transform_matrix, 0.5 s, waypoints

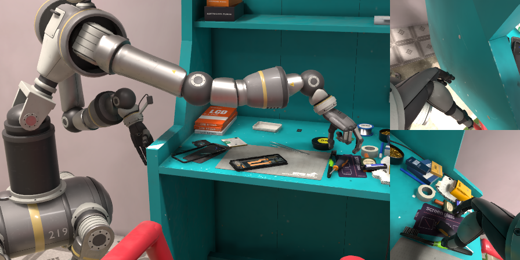R 779 -628 801, 0 0 -100, 55 -83 0, 55, tips 13 5 105, 20 73 105, 5 73 105, -8 34 55, -18 33 50. L 356 -233 727, -15 -90 -41, -48 -30 83, 81, tips 13 10 103, 18 -89 104, 3 -89 105, -11 -90 102, -24 -88 86. Camera -230 -1834 1407, 39 86 -34, 90 -43 -3
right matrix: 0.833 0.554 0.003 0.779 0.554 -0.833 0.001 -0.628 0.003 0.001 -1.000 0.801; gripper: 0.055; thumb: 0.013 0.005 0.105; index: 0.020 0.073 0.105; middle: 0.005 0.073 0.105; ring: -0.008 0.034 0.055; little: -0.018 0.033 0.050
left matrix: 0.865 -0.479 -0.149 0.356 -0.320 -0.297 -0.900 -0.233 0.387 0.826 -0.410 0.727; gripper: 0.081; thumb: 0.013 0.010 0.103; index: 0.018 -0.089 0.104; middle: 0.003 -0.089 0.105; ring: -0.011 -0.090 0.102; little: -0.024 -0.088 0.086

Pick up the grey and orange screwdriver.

right matrix: 0.826 0.563 0.008 0.779 0.563 -0.826 0.008 -0.628 0.011 -0.002 -1.000 0.787; gripper: 0.034; thumb: 0.013 0.014 0.104; index: 0.020 0.065 0.105; middle: 0.005 0.064 0.105
left matrix: 0.865 -0.479 -0.149 0.356 -0.320 -0.297 -0.900 -0.233 0.387 0.826 -0.410 0.728
